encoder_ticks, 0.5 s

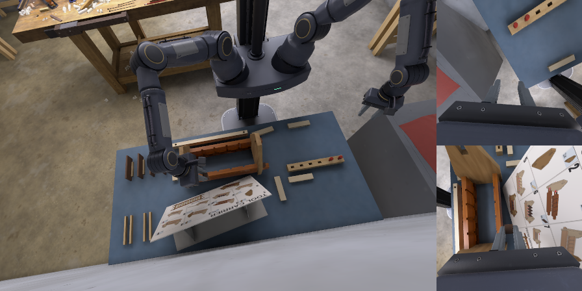R joints 38 49 34 65 -23 73 -98, 560 -342 207, 0 39 -92, 100 0 0, 16. L joints 22 25 3 105 -28 47 -36, 421 358 191, 0 0 -100, -58 -82 0, 38. Torso joints 590. Base. Camera 794 -241 947, -43 -3 -90, 15 98 -10
2486,2610,2432,2787,1782,2876,938,16,2301,2334,2085,3243,1726,2580,1644,38,590,0,0,2048

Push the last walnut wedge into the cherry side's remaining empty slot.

2595,2640,2422,2659,1792,2975,771,0,2301,2334,2085,3242,1726,2581,1644,38,590,0,0,2048
